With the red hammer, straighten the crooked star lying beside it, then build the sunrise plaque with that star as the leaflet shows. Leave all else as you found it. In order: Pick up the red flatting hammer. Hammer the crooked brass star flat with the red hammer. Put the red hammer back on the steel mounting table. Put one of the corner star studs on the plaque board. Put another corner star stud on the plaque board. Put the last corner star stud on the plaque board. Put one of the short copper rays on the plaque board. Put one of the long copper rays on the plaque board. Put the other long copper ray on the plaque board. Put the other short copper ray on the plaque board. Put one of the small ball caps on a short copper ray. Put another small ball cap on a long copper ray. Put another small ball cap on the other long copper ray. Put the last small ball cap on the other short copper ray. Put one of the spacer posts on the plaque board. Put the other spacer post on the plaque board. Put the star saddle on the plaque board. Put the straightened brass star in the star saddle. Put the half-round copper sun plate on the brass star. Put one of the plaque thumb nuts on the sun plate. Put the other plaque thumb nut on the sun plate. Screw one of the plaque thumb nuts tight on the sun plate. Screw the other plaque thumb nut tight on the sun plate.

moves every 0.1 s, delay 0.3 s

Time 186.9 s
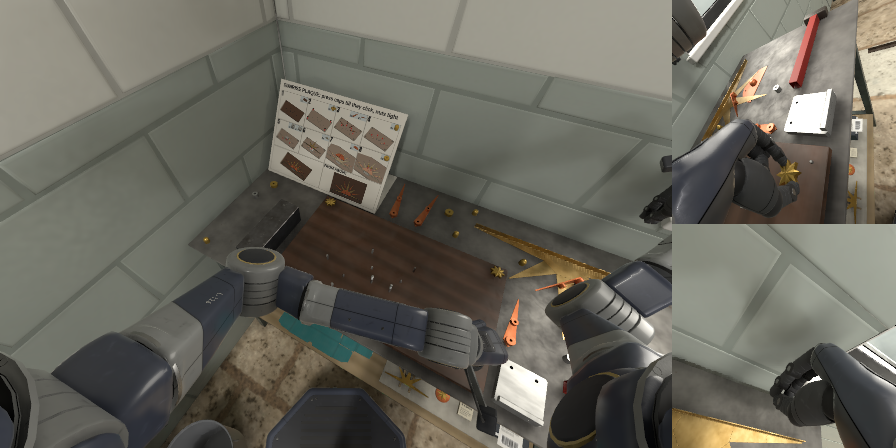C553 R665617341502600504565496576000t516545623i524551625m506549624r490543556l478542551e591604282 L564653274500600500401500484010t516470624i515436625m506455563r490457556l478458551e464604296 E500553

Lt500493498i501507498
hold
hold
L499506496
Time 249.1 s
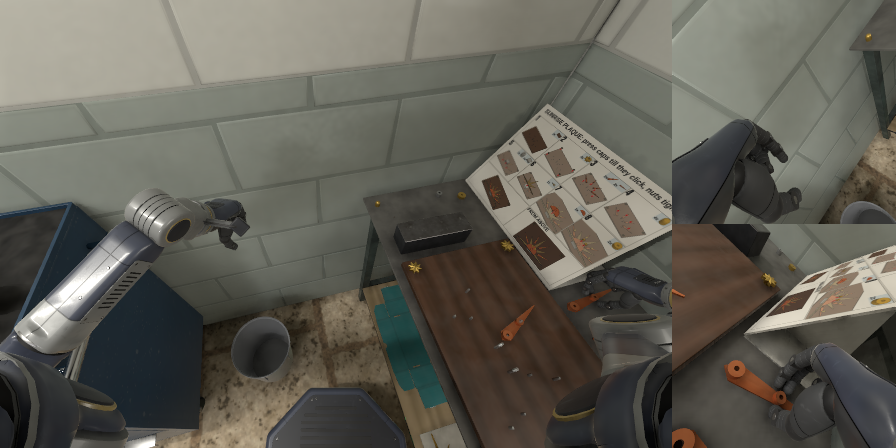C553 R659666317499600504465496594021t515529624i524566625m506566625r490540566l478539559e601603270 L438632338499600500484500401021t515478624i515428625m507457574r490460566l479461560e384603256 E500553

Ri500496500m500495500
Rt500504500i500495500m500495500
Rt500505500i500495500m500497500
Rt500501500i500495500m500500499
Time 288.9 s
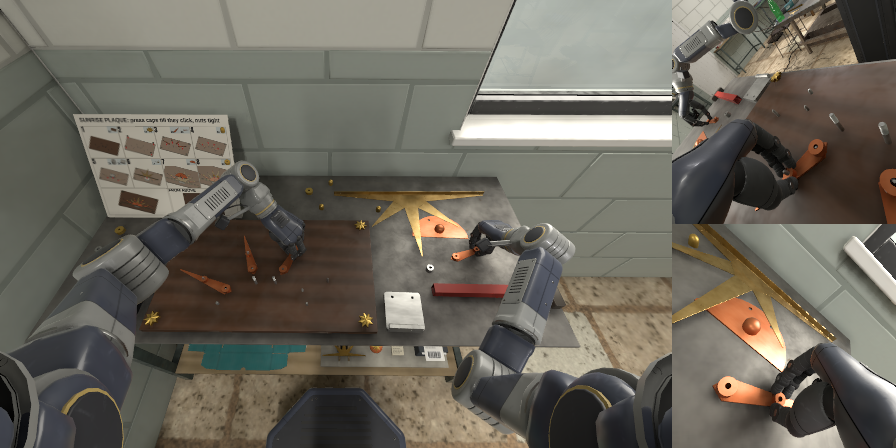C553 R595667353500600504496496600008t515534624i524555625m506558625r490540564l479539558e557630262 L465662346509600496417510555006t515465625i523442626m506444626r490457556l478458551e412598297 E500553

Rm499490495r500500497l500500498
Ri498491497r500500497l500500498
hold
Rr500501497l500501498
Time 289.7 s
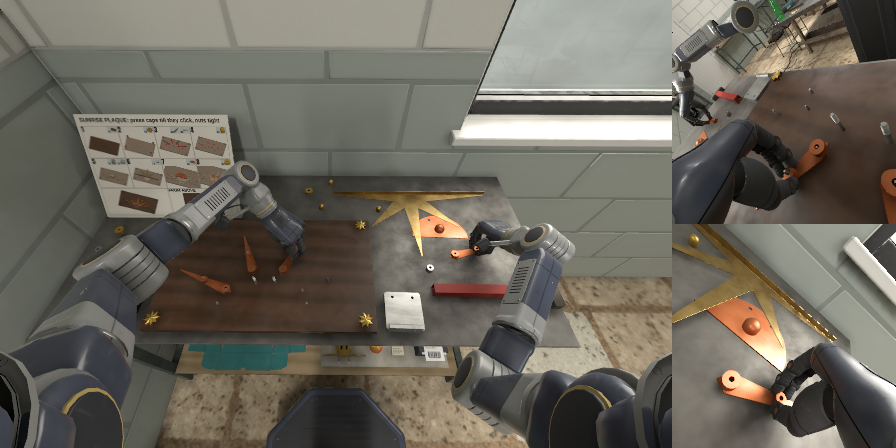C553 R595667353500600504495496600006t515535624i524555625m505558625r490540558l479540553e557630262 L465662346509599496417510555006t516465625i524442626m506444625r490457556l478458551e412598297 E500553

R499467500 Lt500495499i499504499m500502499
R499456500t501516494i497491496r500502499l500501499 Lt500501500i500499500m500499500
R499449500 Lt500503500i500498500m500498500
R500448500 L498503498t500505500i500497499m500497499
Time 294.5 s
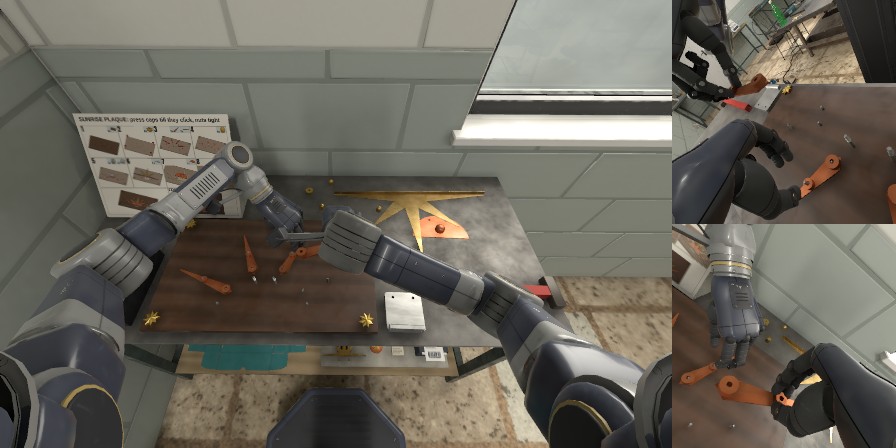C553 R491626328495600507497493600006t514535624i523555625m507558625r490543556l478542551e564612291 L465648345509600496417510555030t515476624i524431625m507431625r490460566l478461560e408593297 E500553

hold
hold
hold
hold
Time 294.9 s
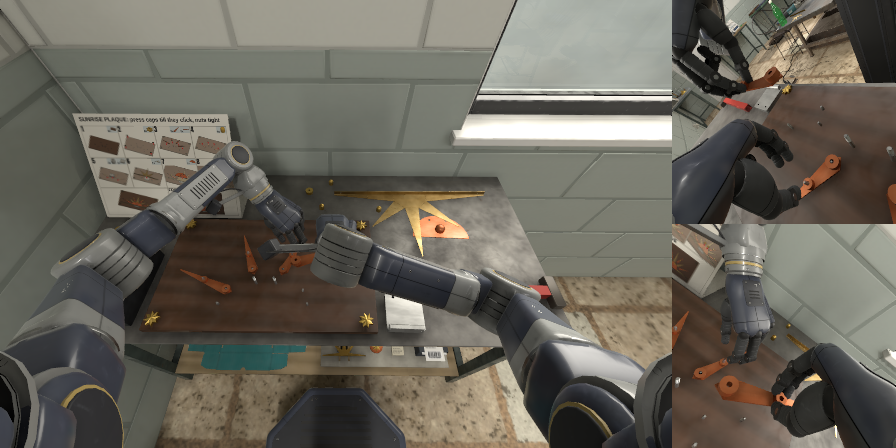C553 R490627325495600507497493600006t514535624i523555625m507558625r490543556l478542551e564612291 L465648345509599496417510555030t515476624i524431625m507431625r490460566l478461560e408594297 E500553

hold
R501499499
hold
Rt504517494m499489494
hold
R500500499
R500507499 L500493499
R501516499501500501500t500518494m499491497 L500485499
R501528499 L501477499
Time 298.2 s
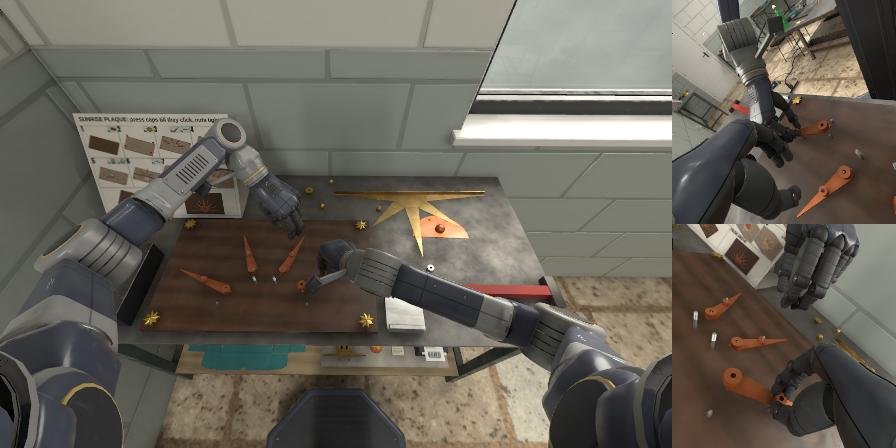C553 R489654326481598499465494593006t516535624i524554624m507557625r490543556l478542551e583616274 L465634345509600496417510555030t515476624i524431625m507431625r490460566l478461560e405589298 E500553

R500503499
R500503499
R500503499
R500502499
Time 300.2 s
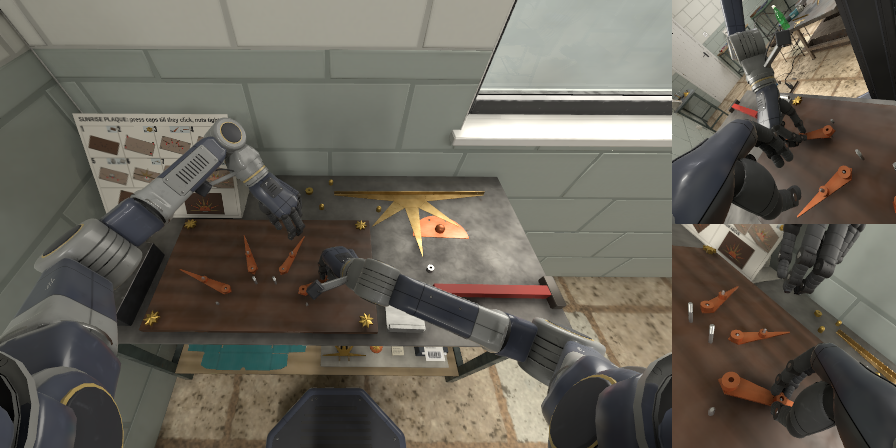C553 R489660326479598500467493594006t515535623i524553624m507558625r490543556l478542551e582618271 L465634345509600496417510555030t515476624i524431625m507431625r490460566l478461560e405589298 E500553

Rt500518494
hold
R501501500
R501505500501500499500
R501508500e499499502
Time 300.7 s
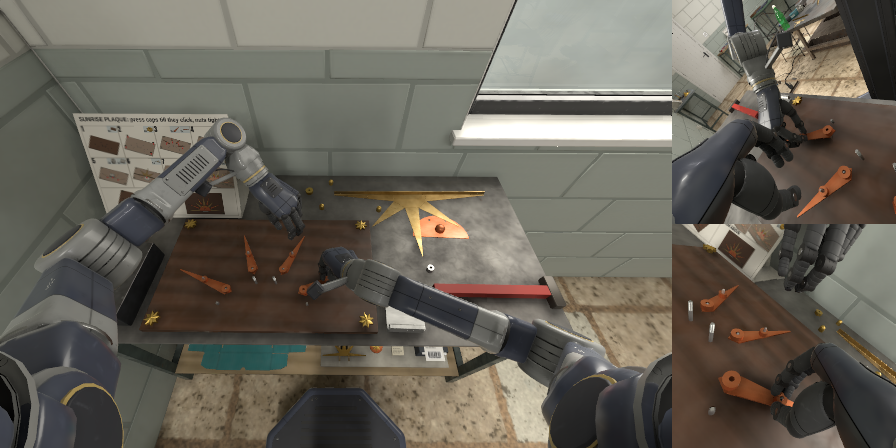C553 R490660326479598500467493594006t515534624i524553624m507558624r490543556l478542551e583618271 L465634345509600496417510555030t515476624i524431625m507431625r490460566l478461560e405589298 E500553

R501509500
R501510500
Rt502519493i498494497m498492497
hold
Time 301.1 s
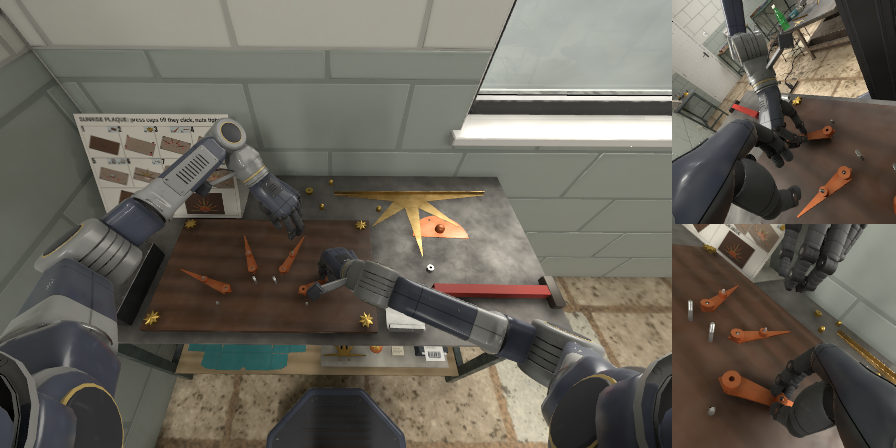C553 R489661326479598501467492594006t515534624i524553624m507557624r490543556l478542551e583618272 L465634346509600496417510555030t515476624i524431625m507431625r490460566l478461560e405589299 E500553

hold
Rt502515495i499496499m500494499
R502508500t501510497i499499500m500497500r500500501l501499501
R502504500t501506499i500500501m500498501r500499503l501499502
R502499500r500499503l501499503
R502498500499502499500i500499500r500499503l500499503
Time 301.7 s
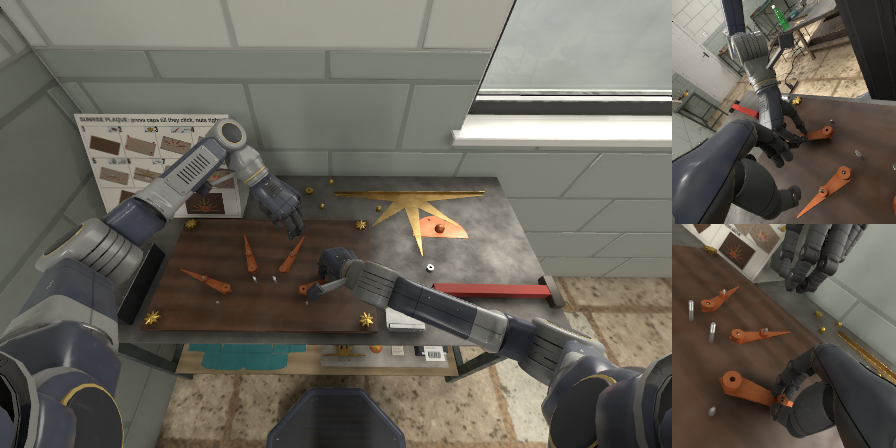C553 R489661327479598502467491594006t515533624i523553624m506556623r490543556l478542551e583618272 L465634346509600496417510555030t515476624i524431625m507431625r490460566l478461560e406589299 E500553

R501499499500504500500t500508498i499498499m500496499
R501500499500505500500t500511497i499496498m500495498 L501499498
R501500499500505500500t500512497m500494498
R501500500500505500500t501513496i499495498m499493497r500500499l501500499
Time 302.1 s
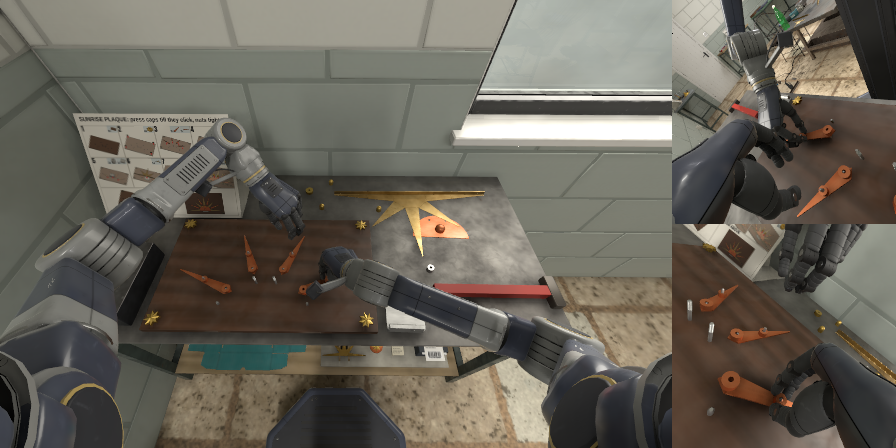C553 R490660326480598501468493595008t515532624i524554625m506557625r490542560l478540554e582618271 L465634345509599496417510555030t515476624i524431625m507431625r490460566l478461560e405589298 E500553

R501501500500504500500
Rt501515495i499494498m499492496
hold
R501501500500501500500t502517494i498494498m500491496r500501498l500501499
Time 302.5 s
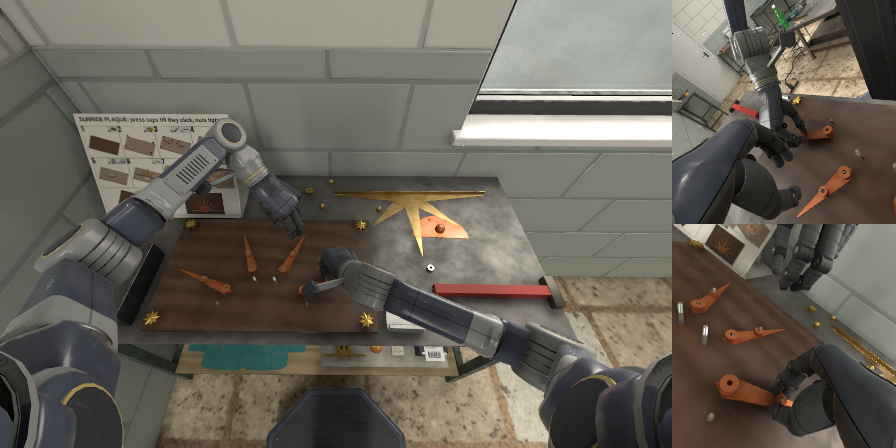C553 R490660326480598502475493597007t515533624i523554624m506557625r490541560l479540554e580620270 L465634345509600496417510555030t515476624i524431625m507431625r490460566l478461560e405589298 E500553

hold
Rt502519493i498493497l500501498
R501500500t502520493i498492497m499490496r500501499
R501497500
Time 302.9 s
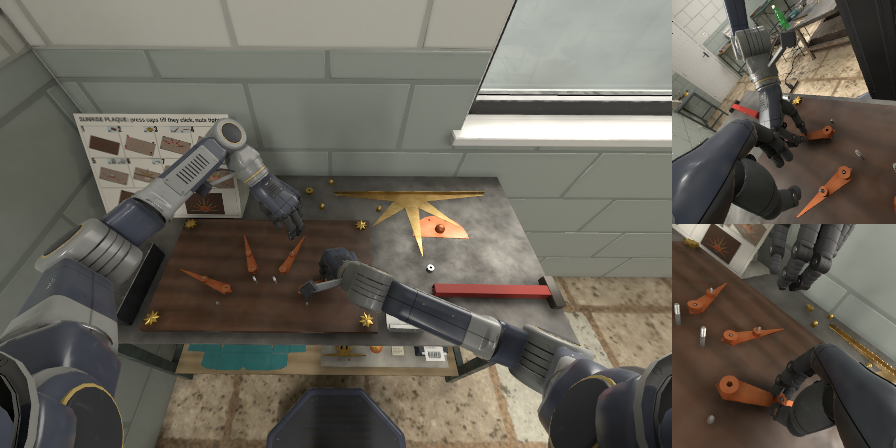C553 R489660326480598503477493597006t515533624i523553625m506557625r490542558l479541553e579620270 L465634345509600496417510555030t515476624i524431625m507431625r490460566l478461560e405589298 E500553

R501495500
R501495500
Ri499491496m500490495r499500499l500501499
R501498499
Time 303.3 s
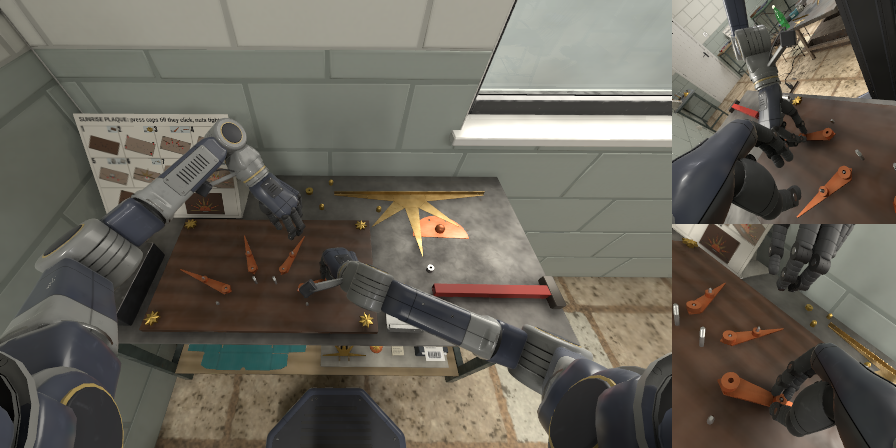C553 R490660326480598502477493597006t516534624i523553625m505556625r490543557l478541552e579620270 L465634345509599496417510555030t515476624i524431625m507431625r490460566l478461560e405589298 E500553

Rt498520493m500491495
R501499499500499500500
R501498499500497500500i498494497
R501498499500495500500
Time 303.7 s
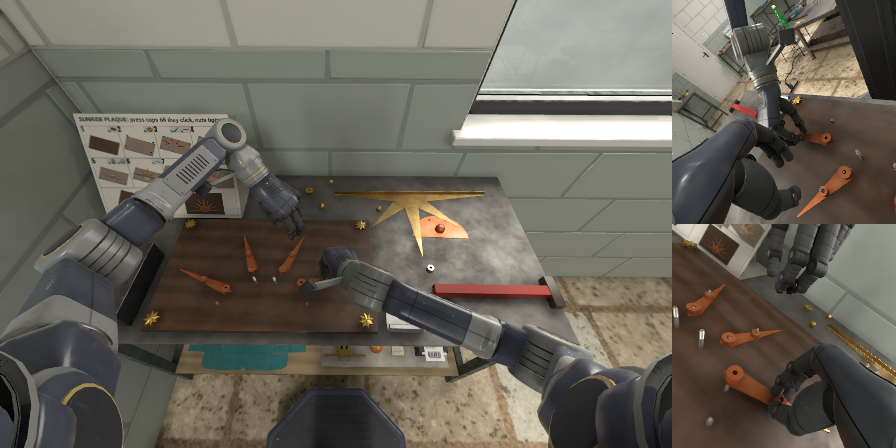C553 R490659326480598503477493597005t517534624i524552624m506555625r490543556l478542551e579620270 L465634345509600496417510555030t515476624i524431625m507431625r490460566l478461560e405589298 E500553

R501498500501494500500
R501498500501494500500t497518493m500490495
R501499500500493500500
R501499500500493500500
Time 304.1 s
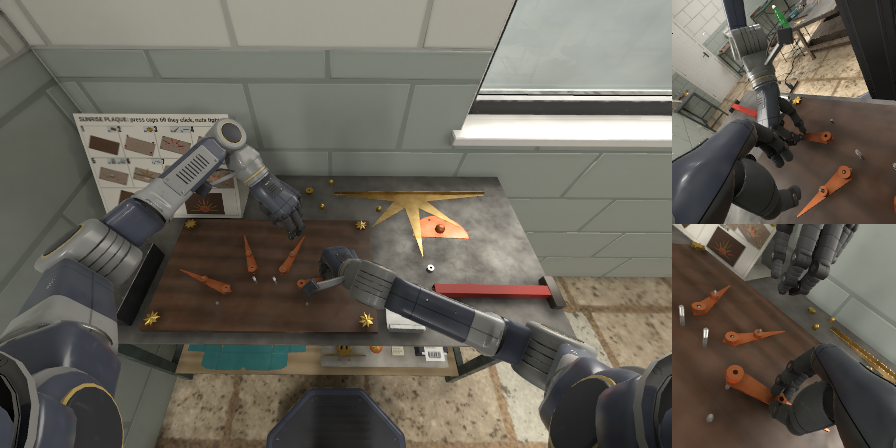C553 R490659326480598501470493595005t517534624i524553624m506556625r489543556l478542551e581619271 L465634345509600496417510555030t515476624i524431625m507431625r490460566l478461560e405589298 E500553

R501499500500494500500
R501499500500494500500
hold
hold
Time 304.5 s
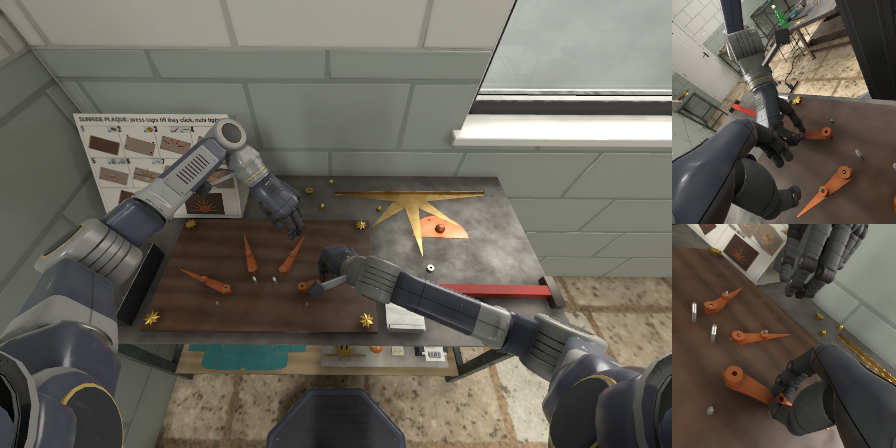C553 R490659326480598499462493592005t516534624i524552624m506556625r489543556l478542551e584616273 L465634345509599496417510555030t515476624i524431625m507431625r490460566l478461560e405589298 E500553

R501501499
R501502499500501500500t496519493i498494498e500500501
R501502500e500500502
R501502500500501500500e499500501
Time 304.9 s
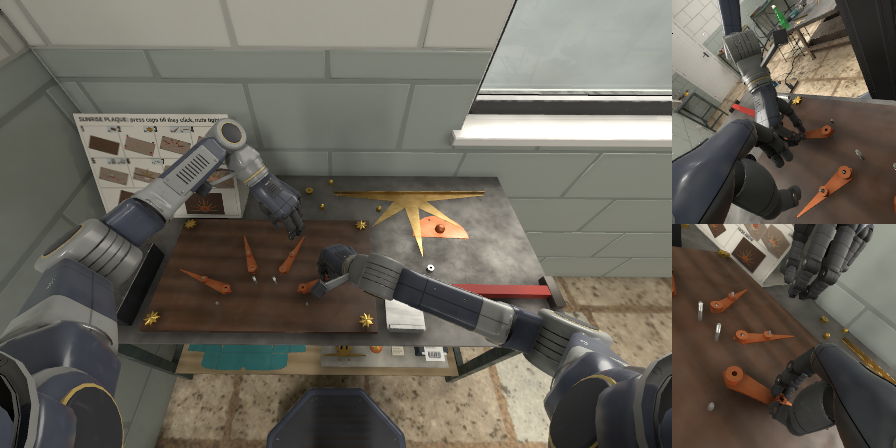C553 R490659326480598499459493591005t516534624i524552624m506556625r489543556l478542551e585615274 L465634345509600496417510555030t515476624i524431625m507431625r490460566l478461560e405589298 E500553

R501502500500503500500e497503498
R501501500500505500500e495505496
R501501500501505500500e495506495
R502501500501504500500
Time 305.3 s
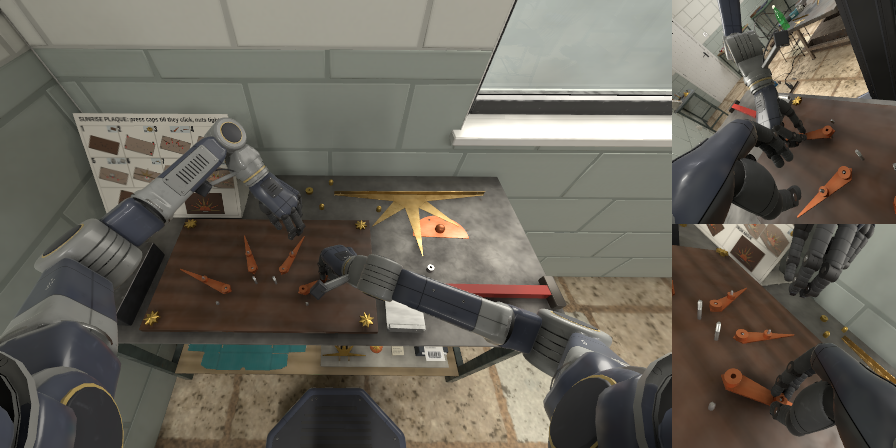C553 R489659326480598499461493592005t515534624i523552625m506557625r489543556l478542551e584615274 L465634345509599496417510555030t515476624i524431625m507431625r490460566l478461560e405589298 E500553

R502501500500501500500
R502500500500497500500
R501500500500494500500m499488494
R501501500500494500500
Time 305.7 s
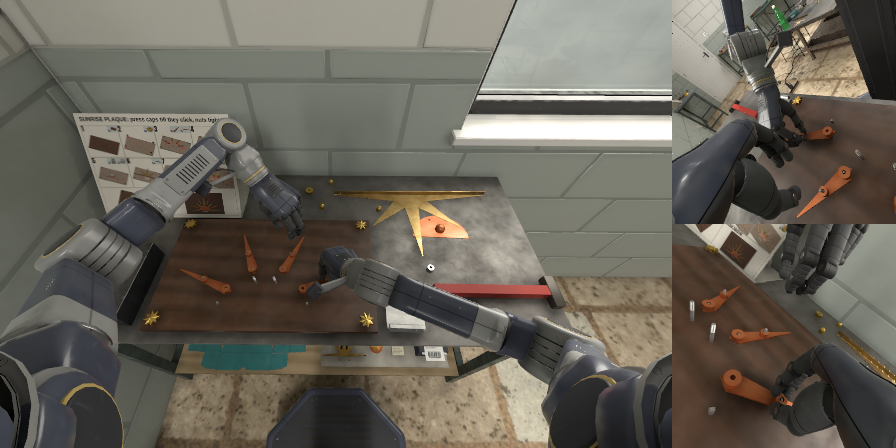C553 R489660326480598500466493594005t515534624i523552624m506557625r489543556l478542551e583617272 L465634345509599496417510555030t515476624i524431625m507431625r490460566l478461560e406589298 E500553

R502501500500498500500
R502501500500502500500
hold
hold
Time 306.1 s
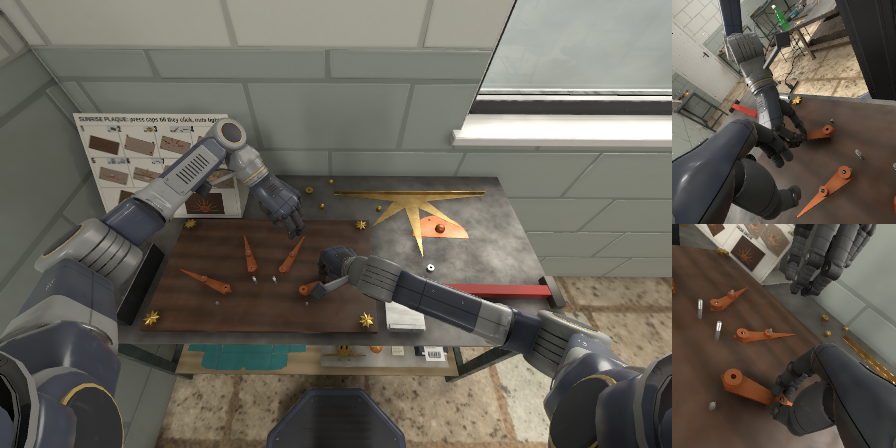C553 R489660326480598499460493591005t515534624i523552624m506557625r489543556l478542551e584615274 L465634345509600496417510555030t515476624i524431625m507431625r490460566l478461560e405589298 E500553

R502499500500502499500
R501499500500503499500
R501499500500504500500
R502498500501505500500
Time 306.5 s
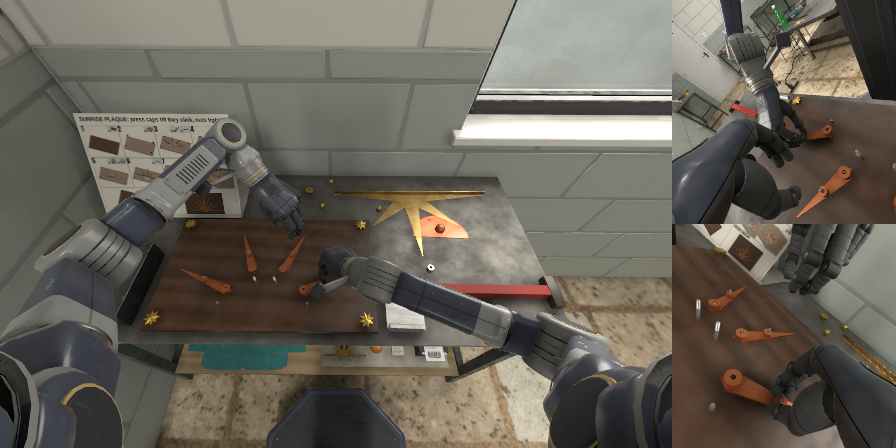C553 R489660326480598499462493592005t515534624i523552624m506557625r489543556l478542551e584616273 L465634345509599496417510555030t515476624i524431625m507431625r490460566l478461560e405589298 E500553

R502498500501505500500
R502499500500505500500
R501499500500505500500
R501499500500505500500
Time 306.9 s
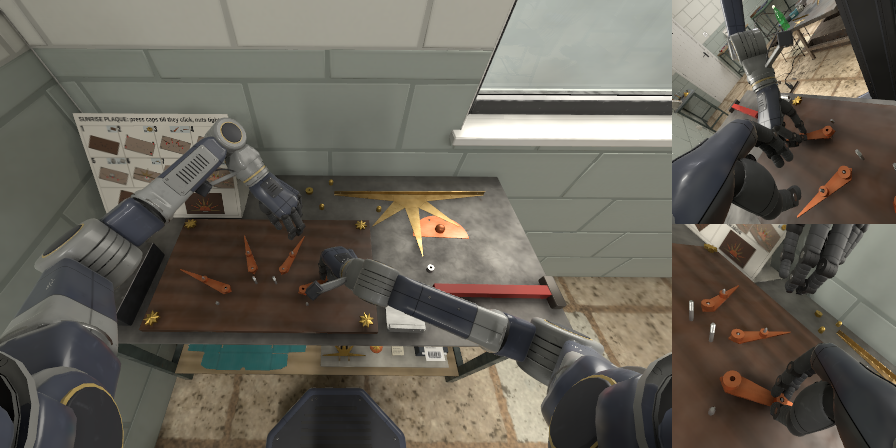C553 R489660326480598501468493595005t514534624i523552624m506557625r489543556l478542551e582618271 L465634345509599496417510555030t515476624i524431625m507431625r490460566l478461560e405589298 E500553

hold
hold
R502502500
R502504500
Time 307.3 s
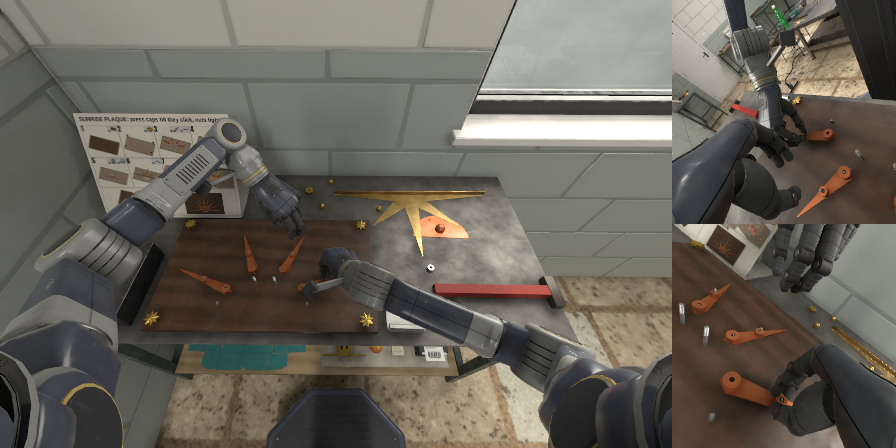C553 R489660326480598502474493596005t514534624i523552624m506557625r489543556l478542551e580620270 L465634345509600496417510555030t515476624i524431625m507431625r490460566l478461560e405589298 E500553

R501506500
R501506500
R502504500t498519493i499496498m499487493
hold
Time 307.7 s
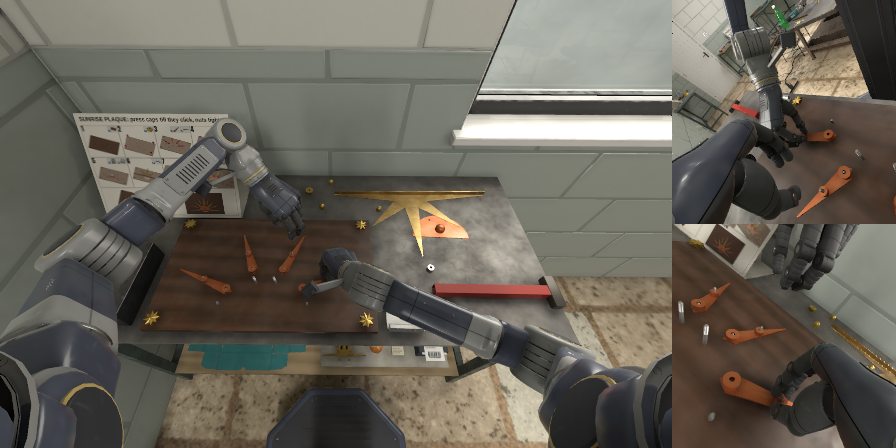C553 R489661326480598502474493596005t514534624i523552624m506557625r489543556l478542551e580620269 L465634345509599496417510555030t515476624i524431625m507431625r490460566l478461560e406589298 E500553

hold
R501499500500500500500
hold
hold
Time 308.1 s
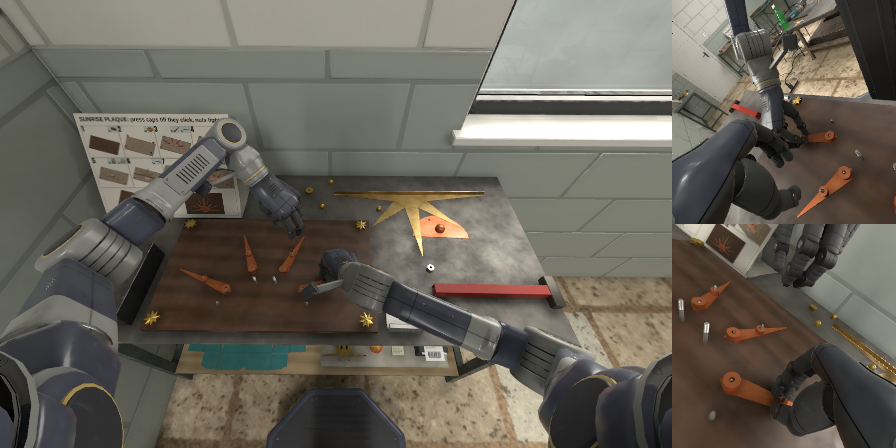C553 R489662326480598502474493596005t514534624i523552624m506557625r489543556l478542551e580620269 L465634345509600496417510555030t515476624i524431625m507431625r490460566l478461560e406589298 E500553

R501500499
R501499499
hold
hold
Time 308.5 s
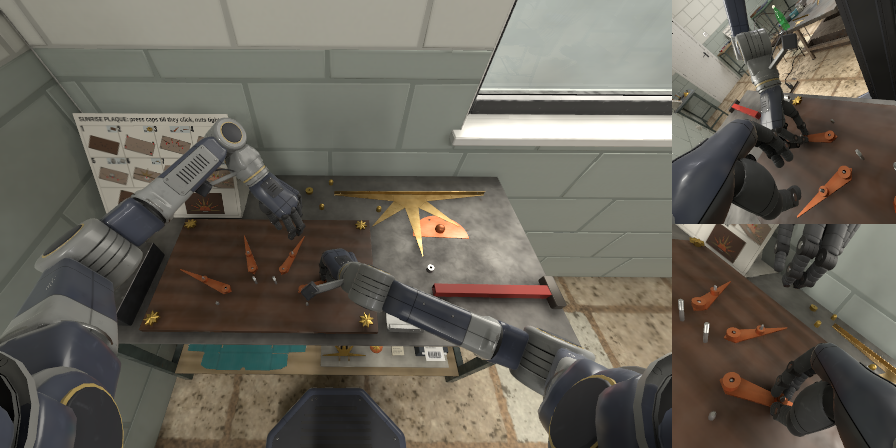C553 R489662326480598502474493596005t514534624i523552624m506557625r489543556l478542551e580620269 L465634345509599496417510555030t515476624i524431625m507431625r490460566l478461560e405589298 E500553

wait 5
Rt499515495i499496499m500489494 L502501504500495500500t500497500i500503500m500503500
Rt499506498i500499499m500496498 L505504510500489500500t500495499m500503499
Rt500499500i500501500m500501500 L508508516500482501500t500498500m500502500
Rt500498500i500502500m499502500 L510510521500476501500t500493499i500503499m499503499r500500499l500500499
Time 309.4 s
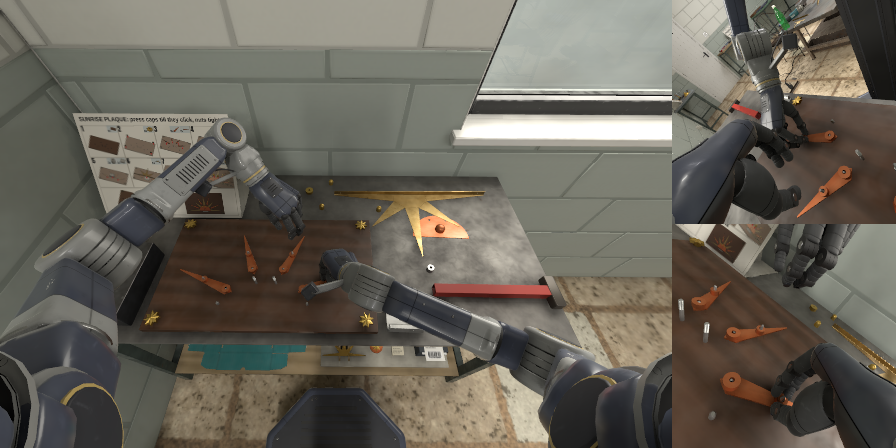C553 R489662326480598502474493596005t514534624i523552624m506557625r489543556l478542551e580620269 L465635346509599496415510553028t515475624i524431625m507431625r490460566l478461560e405589298 E500553

R501493499t500497500i500503500m500503500 L511511525500473501500t500501500i500501500m500500501r499500500l501500500
R501485500t500496500i500504500m500504500 L511512526501471501500i500499500r499500500e501506497
R500477500t500492499i500513500m500509500r500498504l500499501 L511512526501470501500m500499500r500500501e500505497
R500472499t500494500i500512501r500499504l501498505 L511512527501470501500i500499500
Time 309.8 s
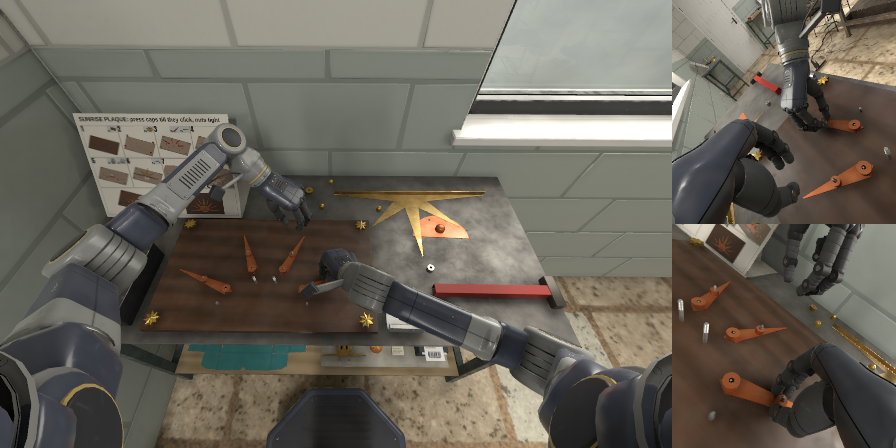C553 R490660326480598502474493596011t514531625i523555624m505559625r489543556l478542551e580620269 L469639355509600498403509522019t515470624i524435625m506435625r490460566l479461559e407592297 E500553

R500475498i500509501m501506501r501497505l501497505 L512512527500470501500
R500482498r500499506l501498505 L512512527500470501500
R500491499t501501500l500500503 L512511527500470501500
R500497499i500501500l500500503 L512511527500470501500e510498507
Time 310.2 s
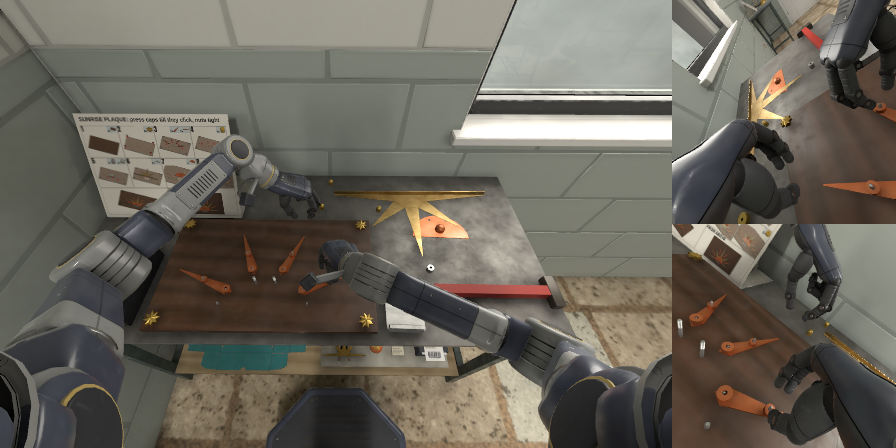C553 R490650326480598502474493596028t514524624i523567625m506568625r490541561l478540555e580619273 L474645368507600501403507477024t515473624i524433625m506434625r490460566l479461560e408595296 E500553

R500499499r500500502 L512512527501470501500e512495510
L511512527501470501500
L511510524500473501500
L510508520500477501500
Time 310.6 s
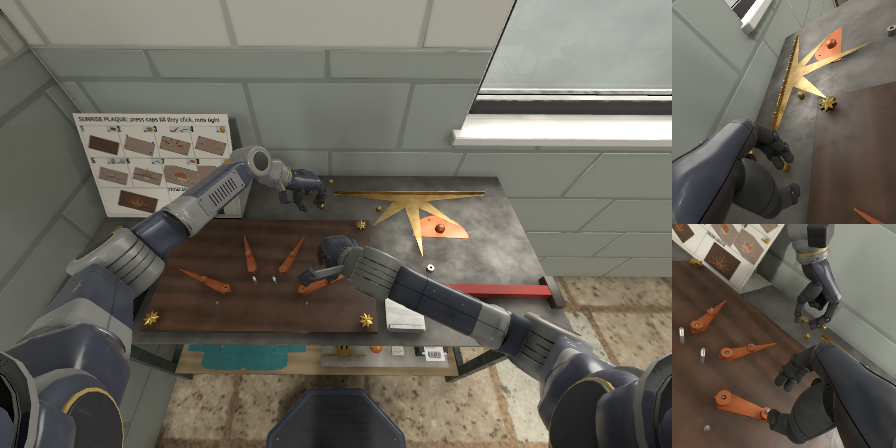C553 R489648326480598502474493596029t515525624i523568625m507569626r490540565l478539559e579618274 L478650380504600503422505437024t515473624i524433625m506434625r490460566l479461560e413594299 E500553

L507506515501483501500
L504504510501489500500
L501501504501494500500
L500499501
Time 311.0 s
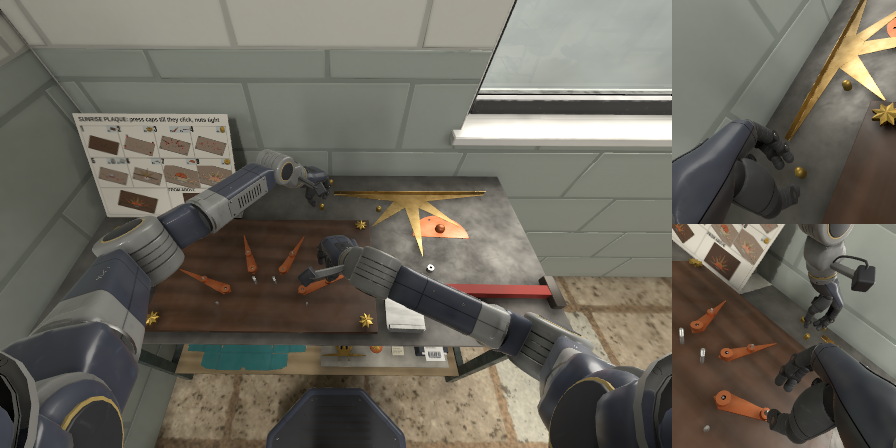C553 R489648326480598502474493596029t515525624i523569625m507569626r490540566l478539559e579618274 L482654389502600503448504415024t515473624i524433625m506434625r490460566l479461560e421592303 E500553

L500499499
hold
L500500499
L501506500
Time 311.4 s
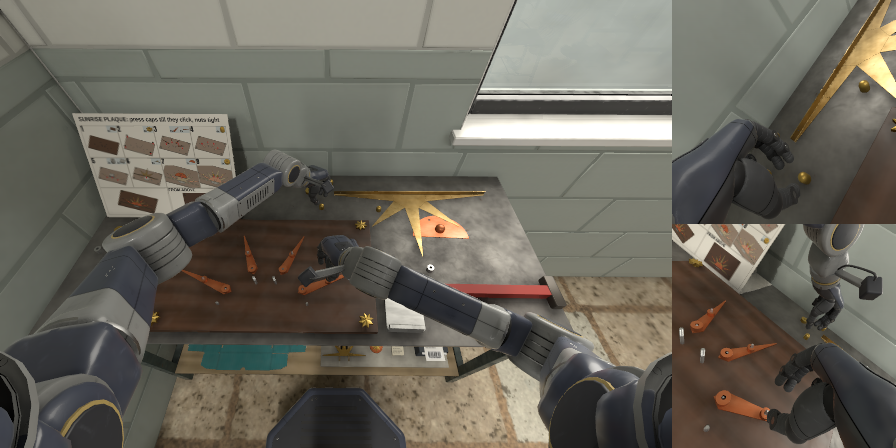C553 R489648326480598502474493596029t515525624i523569625m507569626r490540566l478539559e579618274 L483655391502600504453504412024t515473624i524433625m506434625r490460566l479461560e422592304 E500553

L502513500
L501519500499500501500
L501520500t500497500i500503500m500502500
L501517499t500496500i500502500r500500499
L500513498t500498500i500502500
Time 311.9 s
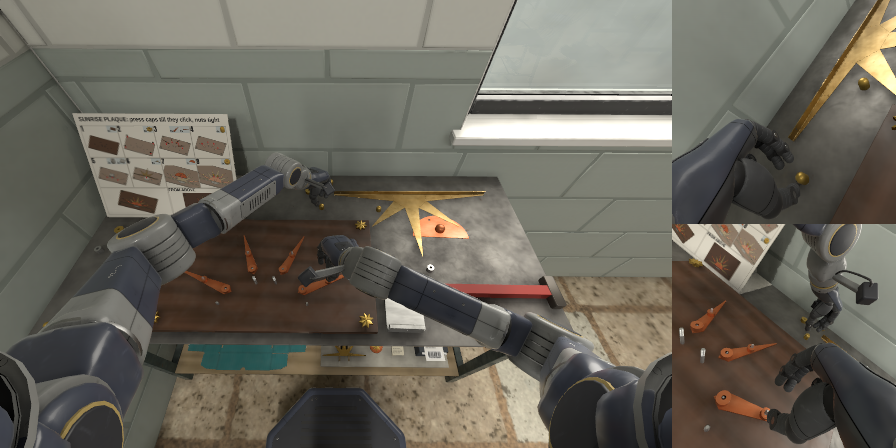C553 R489648326480598502474493596029t515525624i523569625m507569626r490540566l478539559e579618274 L483659391502600503453504412024t515473624i524433625m506434625r490460566l479461560e425594304 E500553

L499507498t500496499i500502499m500502499
Lt501489497i499506498m500506498r500500497l500500498
Lt502483495i499508498m500508497l500500497
L500500499t501489497i499505499m500505499r500500497l501500497
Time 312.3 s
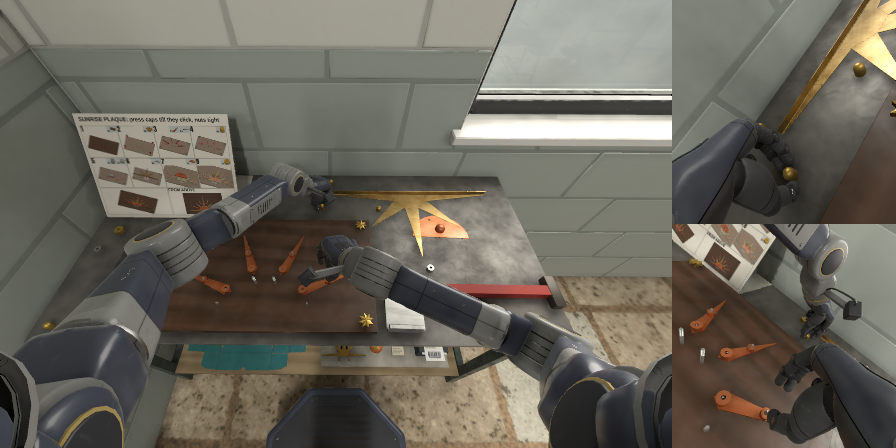C553 R489648326480598502474493596029t515525624i523569625m507569626r490540566l478539559e579618274 L483666392502600503453503412019t515470624i524436625m506436625r490460566l479461560e428596304 E500553

Lt501489496i499506498m500505498r500500497l501499497
Li499507498r500500497
Lt501488496i499508498m500507498r500500497l500500498
Lt501488496r500500497l500500498
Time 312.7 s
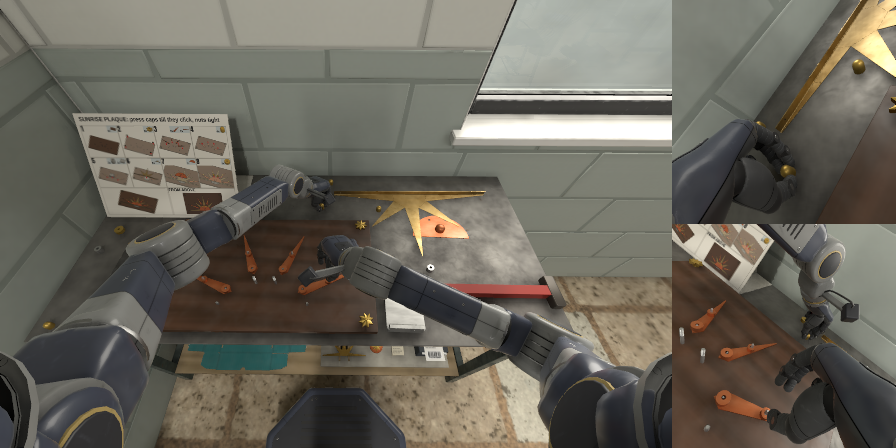C553 R489648326480598502474493596029t515525624i523569625m507569626r490540566l478539559e579618274 L483666392502600503453503412009t516463622i523439624m506440624r490460563l479461557e428596304 E500553

Lt501487496i499508498l500500498
Lm499507497r500499498l500499498
hold
Lt501485495i499509497m499508497r500499499l500499499
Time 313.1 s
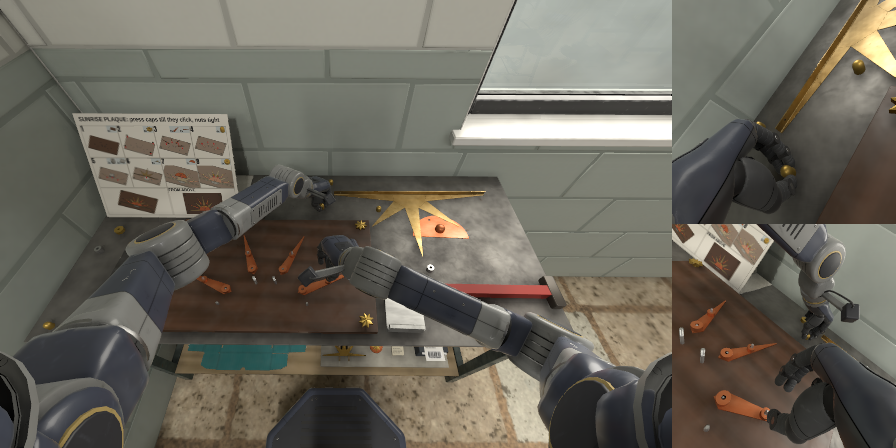C553 R489648326480598502474493596029t515525624i523569625m507569626r490540566l478539559e579618274 L483666392502600503453503412008t516463622i523440624m507440624r490460559l479460554e428596304 E500553

R501500501500501499500m500499500 L500498499
R506501509500504499500t500505499i500497499m500497499r500500499 L499489498r499499499l500499499e494494502
R513502519500508498500t500502500i500498500m500498500r501500500 L496479496e485491501
R521503532500513497500t500506499i500497500m500496499r500500499e498495510 L483478483
R526504542500517496500t500499500i500500501m499500500r500500501e496493514 L469482468500501500500r500498499
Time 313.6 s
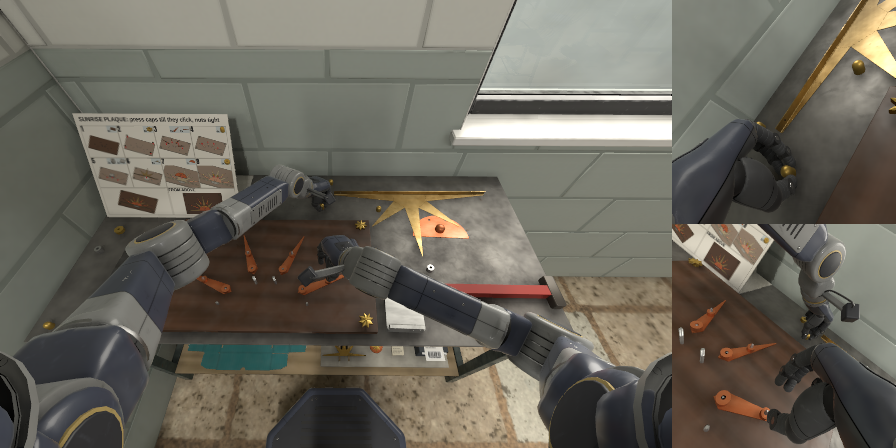C553 R490648327481598502475493597028t515525624i523569625m507568626r490540566l478539559e579618274 L483666391501600503453503412007t516463623i524441625m505441624r490459557l478459552e427595304 E500553

R529504548500519495500t500505499i500498499m500497499r500500499e493492517 L460487460
R531505550500520495500t500498501i501500500m500501500r500500501e492490520 L457491457500501499500
R532505551500520496500e491487523 L456493456
R532505551499520496500i500501501e488485525 L457493456499501500500
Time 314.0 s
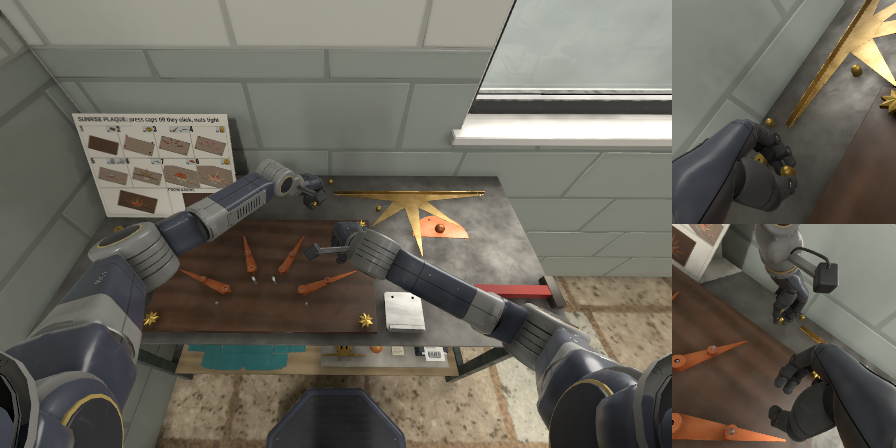C553 R500650343486599505496494600022t515529624i523566626m506565625r490540566l478539559e577616279 L474657382501600504452504412006t516463623i524441625m505442624r490458556l478458551e408596295 E500553

R532505551499520496500e485483527 L457493456499502501500
R532504550499520496500e482481528 L458493457
R530503546499518496500e480481527 L461493460499501500500
R526503540499516496500e478481525 L465494465
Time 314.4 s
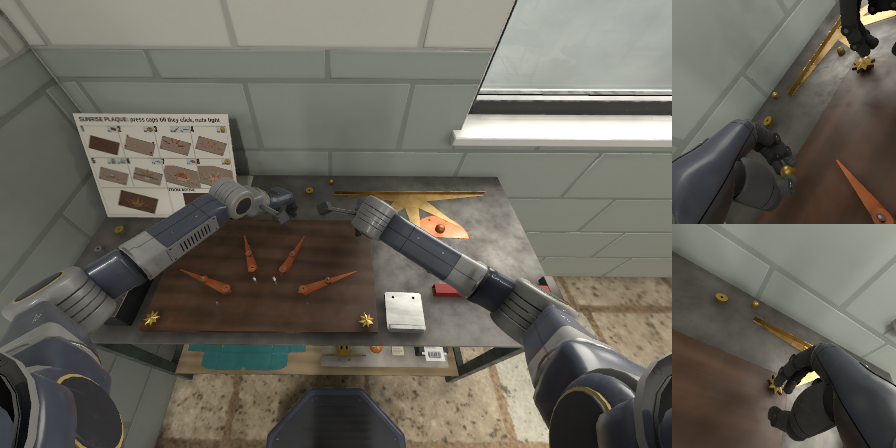C553 R514652366495600506525496597023t515528624i524566626m506566625r490540566l478539559e572609290 L455654364502600504451504413006t516463623i524441625m505442624r490457556l478458551e390600275 E500553

R520503531499512497500e480483519 L474496473499501500500
R513502521500508499500 L483497482
R507501510500505499500 L492498491
hold
